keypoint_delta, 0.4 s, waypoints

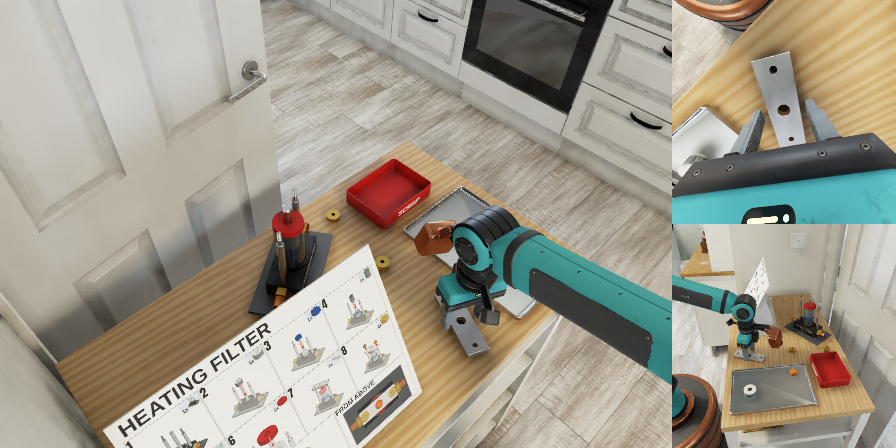R 232 868 537, 0 100 0, -95 0 -32, 58. Camera 893, 0 75 66, 100 0 0

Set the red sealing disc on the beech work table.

R401367536518499490484500513
